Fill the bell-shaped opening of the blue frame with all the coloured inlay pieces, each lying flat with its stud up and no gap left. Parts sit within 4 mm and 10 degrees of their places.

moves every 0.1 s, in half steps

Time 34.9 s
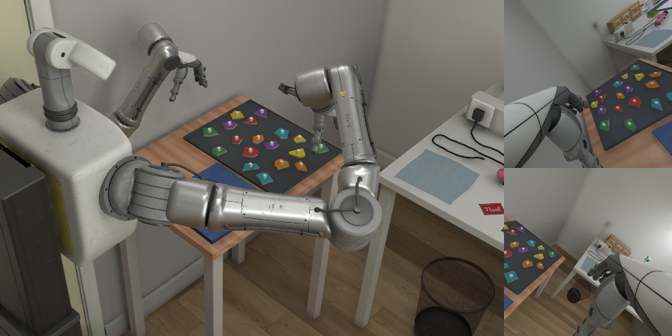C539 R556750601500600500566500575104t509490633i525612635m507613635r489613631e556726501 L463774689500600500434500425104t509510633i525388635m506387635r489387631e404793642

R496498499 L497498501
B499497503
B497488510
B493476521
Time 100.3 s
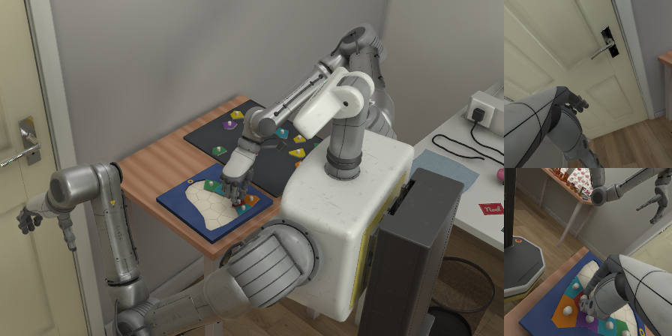C539 R501823623500600500440499420001t516537634i517562635m507547577r489544568e583720659 L396774536500600500585500448104t509510633i525388635m506387635r489387631e452793485

hold
Rt500501500i500499500
R499496497t500501500i500500501
Rt500499500i500501500
hold
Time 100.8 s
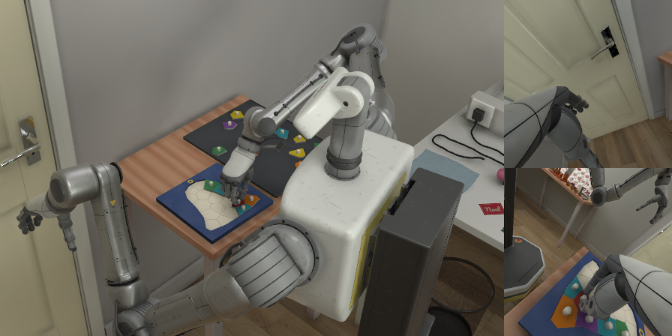C539 R501823623500600500440500420003t516537634i517563636m507547577r489544568e583720659 L396774536500600500585500448104t509510633i525388635m506387635r489387631e452793485

Rt500499500i500501499
R502494497t500498500i500502500
R502482497t500497500i500503500
R502470501501502498500i499503500m500500501r500500501
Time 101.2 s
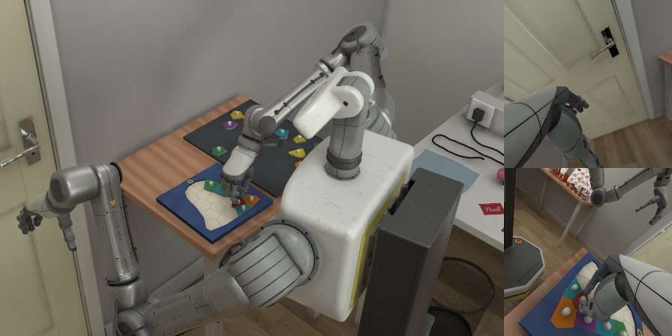C539 R501821623500600500440500420005t516535634i517565635m507547577r489544568e583719659 L396774536500600500585500448104t509510633i525388635m506387635r489387631e452793485

R503462521501506498500i499503500m500500502r500500502
R503462545500512500500r500500502
R506472567500524500500m500500502r500500502
R509486573500536500500i500501500
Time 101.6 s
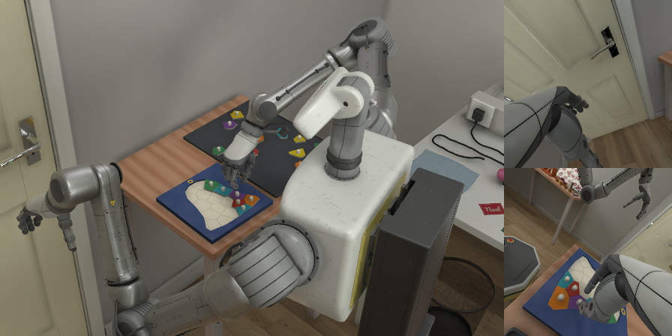C539 R502814633500600500430500429008t516533634i517568635m507547579r489544571e589714658 L396774536500600500585500448104t509510633i525388635m506387635r489387631e452793485

R508494578502550501500e526478493
R508496578502562501500
R507496572502568501500
R508498563500568500500e544514491
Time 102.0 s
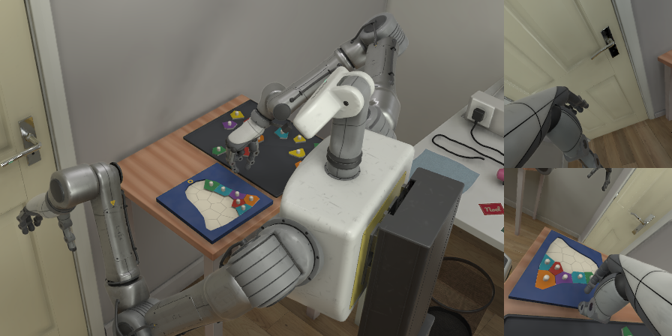C539 R504814650500600500406500465008t516533634i517568635m507547580r489544571e595710656 L396774536500600500585500448104t509510633i525388635m506387635r489387631e452793485

R508498560500570500500e550538490
R508498563502574501500
R508498568503578502500
R507498572503582502500
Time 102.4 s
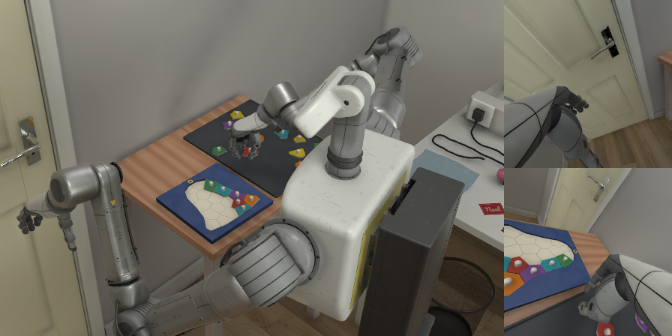C539 R505814663501600499401501517008t516533634i517568635m507547580r489544571e605717654 L396774536500600500585500448104t509510633i525388635m506387635r489387631e452793485

R507498577503586502500
R507498577503588502500
R508498578502588501500
R508498578502588501500
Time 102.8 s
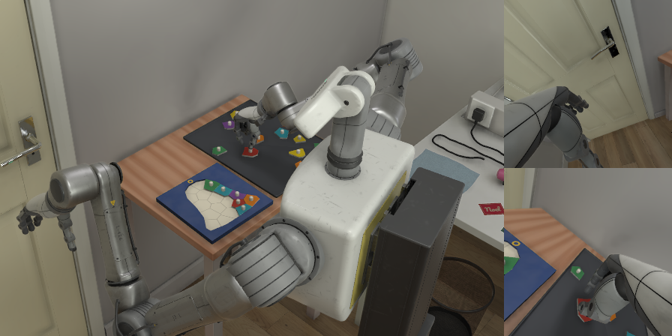C539 R507814680500600499430501571008t516533634i517568635m507547580r489544571e607726654 L396774536500600500585500448104t509510633i525388635m506387635r489387631e452793485

R507498579502590501500
R507498577503588499500
R507498577503588499500
R507498577503588499500
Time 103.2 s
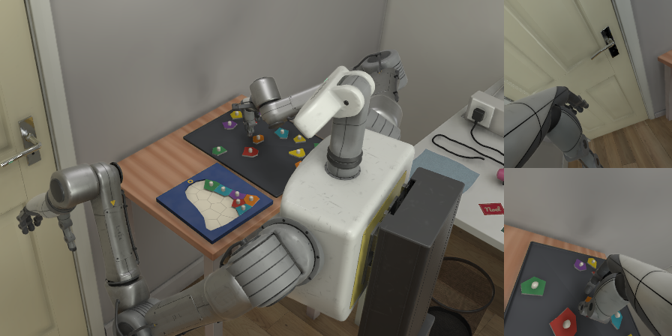C539 R508814695499600499477501597008t516533634i517568635m507547580r489544571e599735655 L396774536500600500585500448104t509510633i525388635m506387635r489387631e452793485

R507498577503586499500
R507498577502580497500
R507498577502570497500e413536505
R507500577501556498500
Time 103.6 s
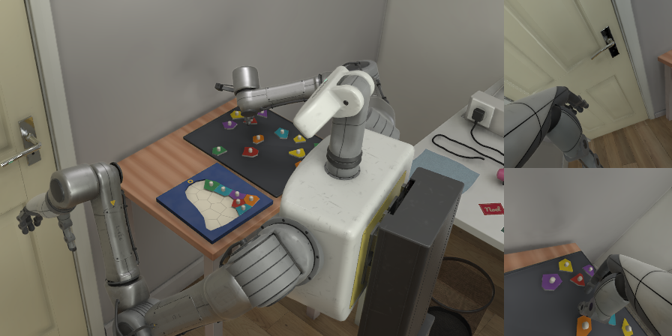C539 R510814714499600499538501593008t516533634i517568635m507547580r489544571e585744656 L396774536500600500585500448104t509510633i525388635m506387635r489387631e452793485

R506504574503544499500
R507512565503530499500
R506518552504518498500
R502520533
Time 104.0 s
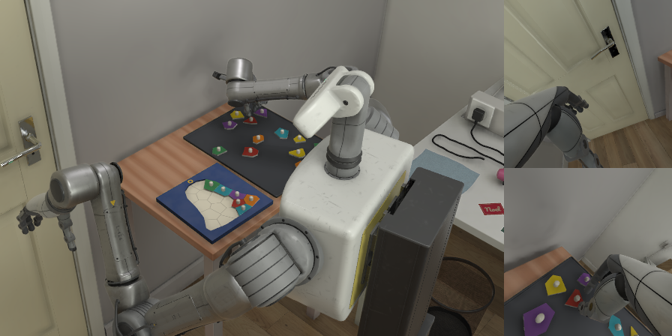C539 R512817727500600499555501584008t516533634i517568635m507547580r489544571e572748656 L396774536500600500585500448104t509510633i525388635m506387635r489387631e452793485

R501518513503504499500
R499510502
hold
hold
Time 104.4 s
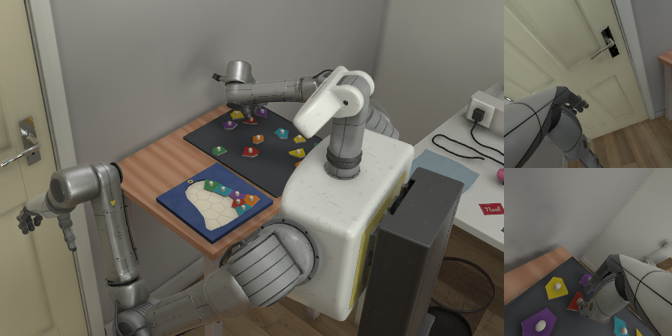C539 R511820728500600500556500583008t516533634i517568635m507547580r489544571e569750655 L396774536500600500585500448104t509510633i525388635m506387635r489387631e452793485

R501500496
R501506496
R502512497
R502514497
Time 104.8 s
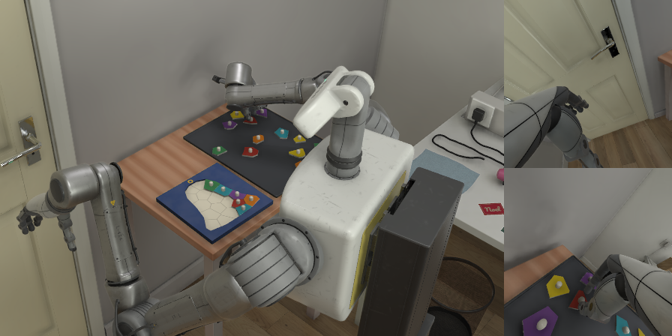C539 R511821728500600500556500583008t516533634i517568635m507547580r489544571e569751655 L396774536500600500585500448104t509510633i525388635m506387635r489387631e452793485

R502512497
R502508497
hold
hold
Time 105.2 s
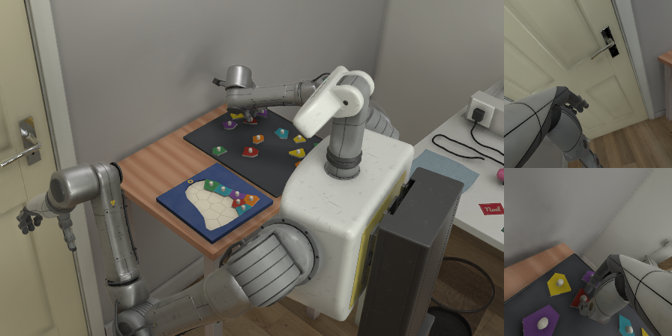C539 R512824728500600500556500583008t516533634i517568635m507547580r489544571e569752654 L396774536500600500585500448104t509510633i525388635m506387635r489387631e452793485

R499498497
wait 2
R502496497t500501500
Rt501504500i500496500
hold
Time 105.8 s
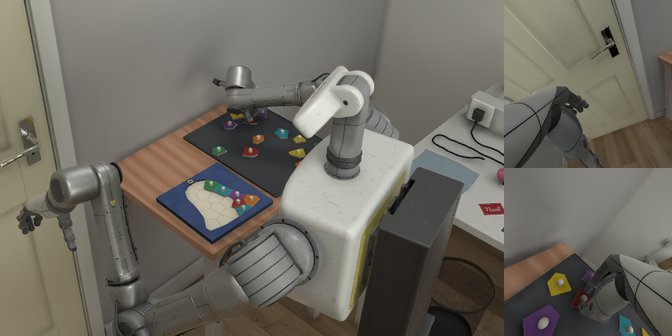C539 R512824728500600500556500583007t516535634i517567635m507547580r489544571e569752654 L396774536500600500585500448104t509510633i525388635m506387635r489387631e452793485

Rt500504500i500496500
Rt501504500i501496500
Ri501496500
Rt500501499i500499499
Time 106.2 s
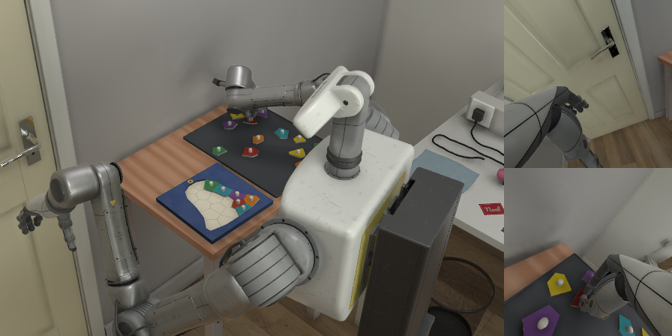C539 R512824728500600500556500583001t516538634i517563636m507547580r489544571e569752654 L396774536500600500585500448104t509510633i525388635m506387635r489387631e452793485

Rt500501499i500498499m500500498r500500499
R499496497i500499499r500500498
R499482497t500503500i500498500m500499497
R501468496500498500500r500500498
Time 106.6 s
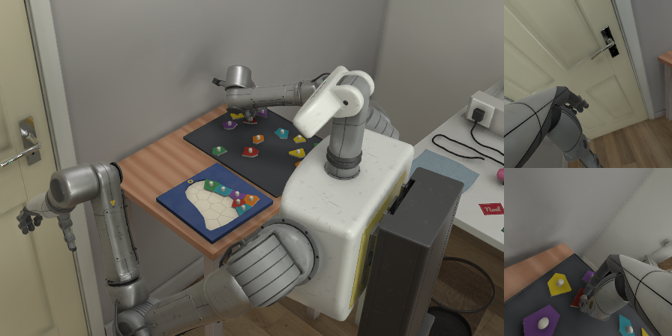C539 R511824728500600500556500583002t516538634i517563635m507548578r489544570e569752654 L396774536500600500585500448104t509510633i525388635m506387635r489387631e452793485

R497454486500494500500
R492452473500490500500m500500499e518472509
R485458461500480500500i500497499
R479470452500470500500
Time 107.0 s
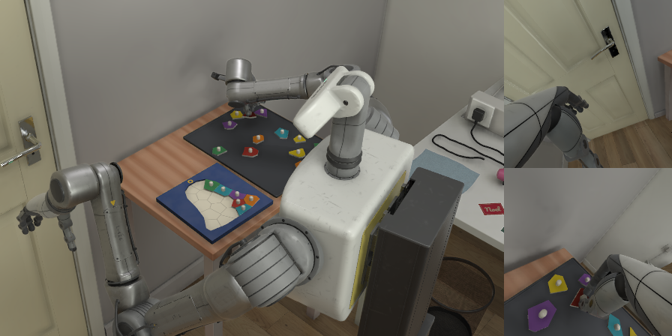C539 R510814724500600501549499587001t516538635i517563636m507547576r489544568e574746656 L396774536500600500585500448104t509510633i525388635m506387635r489387631e452793485

R476482446498460499500
R475488443498450499500
R475492443499438502500
R475496443499428502500
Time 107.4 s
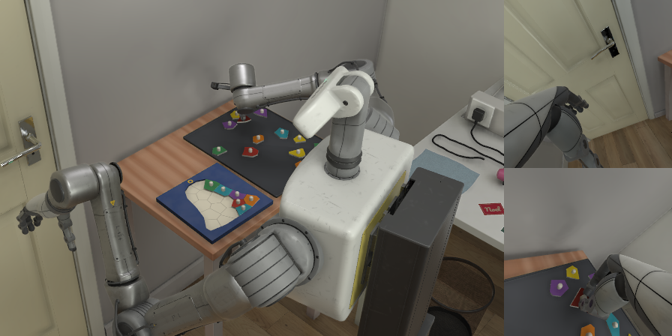C539 R504812713500600501516499599001t516538635i517563635m507547576r489544568e584743657 L396774536500600500585500448104t509510633i525388635m506387635r489387631e452793485

R475496443499420502500e550468500
R475496443500414500500
R475498443497412501500
R475498443497412501500
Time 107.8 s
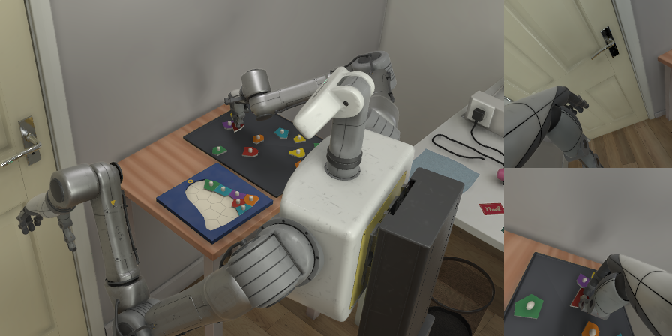C539 R500812703501600501465499594001t516538635i517563635m507547576r489544568e594736656 L396774536500600500585500448104t509510633i525388635m506387635r489387631e452793485

R477498444499412502500
R477498444499412502500
R475496443499412502500
R474496445499412502500e475452509
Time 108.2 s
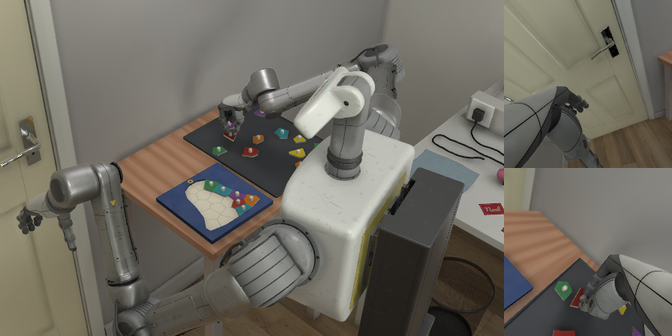C539 R494812690501600501413501549001t516538635i517563635m507547576r489544568e597730656 L396774536500600500585500448104t509510633i525388635m506387635r489387631e452793485

R475496447499416502500e465452510
R476494453499422502500e457466510
R477498451498422499500
R475496447498418499500
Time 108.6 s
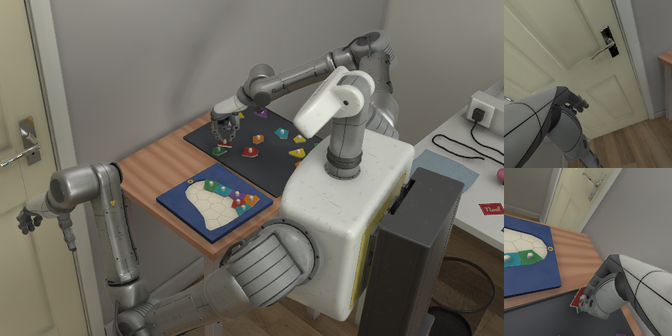C539 R490812680501600501400501494001t516538635i517563635m507547576r489544568e590723658 L396774536500600500585500448104t509510633i525388635m506387635r489387631e452793485

R474494442497414501500
R470494440497412501500
R470496440497412501500
R472496441498412499500
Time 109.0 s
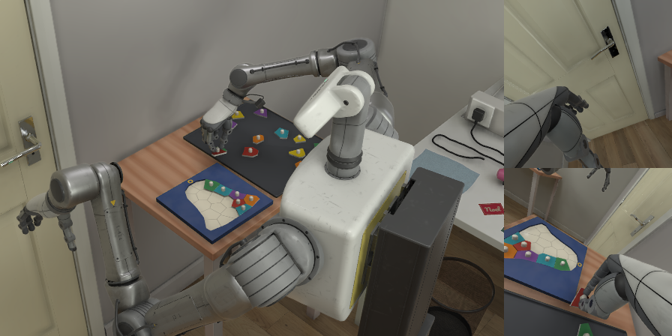C539 R484812668500600501422500437001t516538635i517563635m507547576r489544568e579730659 L396774536500600500585500448104t509510633i525388635m506387635r489387631e452793485

R474496442498414499500e411530496
R473496443498418499500
R474498442498426499500
R474500442498436499500
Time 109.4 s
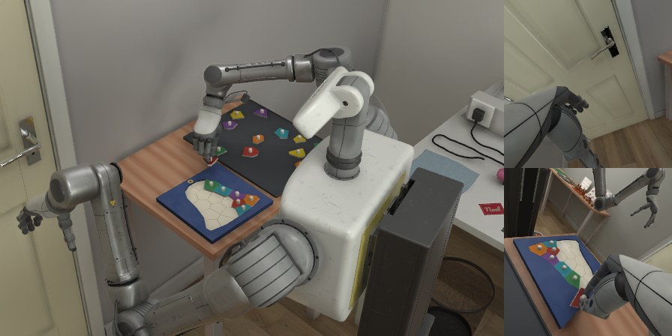C539 R479812657499600500469500405001t516538635i517563635m507547576r489544568e563736658 L396774536500600500585500448104t509510633i525388635m506387635r489387631e452793485

R474502442501448498500
R473506443501458498500
R478516447501468498500
R481526456500480500500e457518486
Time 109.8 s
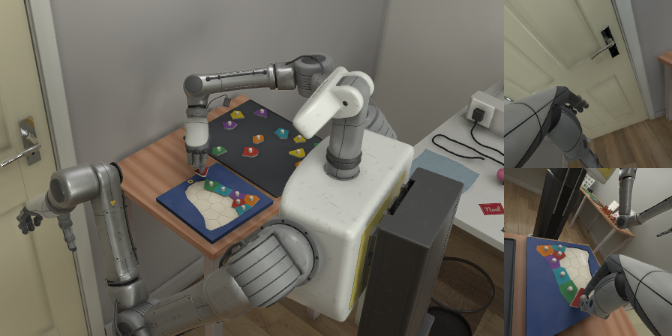C539 R474814646500600500500500400001t516538635i517563635m507547576r489544568e552740655 L396774536500600500585500448104t509510633i525388635m506387635r489387631e452793485

R487530470500490500500
R496528485500496500500
R502520494
R503508499
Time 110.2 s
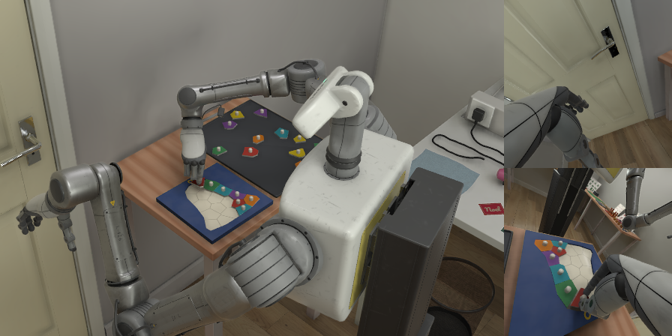C539 R472820642500600500505500400001t516538635i517563635m507547576r489544568e548742654 L396774536500600500585500448104t509510633i525388635m506387635r489387631e452793485

hold
hold
hold
R499498497500502500500
R498500499
